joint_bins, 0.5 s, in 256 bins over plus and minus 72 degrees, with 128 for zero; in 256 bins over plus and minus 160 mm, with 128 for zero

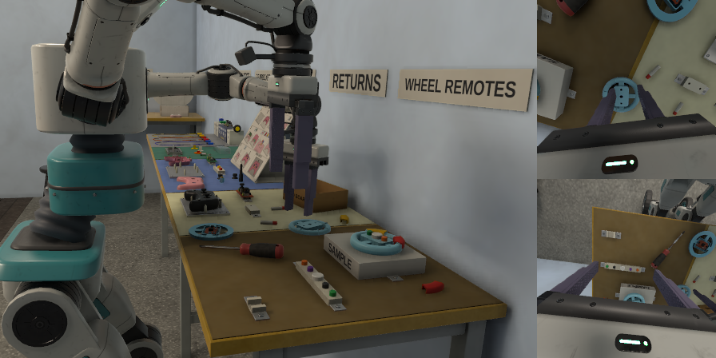R joints -16 124 24 114 -58 81 -147, 376 -343 214, 0 0 -100, 0 100 0, 128. L joints 94 -1 -101 63 -81 82 -85, 512 -35 56, -1 0 -100, -54 84 1, 50. Torso joints 314. Base. Camera 122 -1105 379, 27 94 -22, 96 -27 4

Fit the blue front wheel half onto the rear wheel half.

128 128 128 128 128 128 128 255 123 122 128 109 127 128 101 100 128 128 128 128
